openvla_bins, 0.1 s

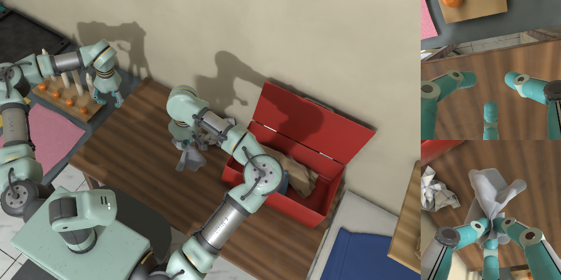R -78 2 1174, -3 41 91, -99 10 -8, 3, tips 0 -9 148, 8 5 149, -8 5 148. L -367 -151 1369, -10 52 85, 18 -83 53, 40, tips 0 28 147, 24 -14 146, -24 -14 147. Base. Camera 1232, 10 -51 -85

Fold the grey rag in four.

125 125 129 128 127 127 68 128 128 128 128 128 128 128 128 128 128 128 128 128 128 128 72 128 128 128 128 128 128 128 128 128 128 128 128
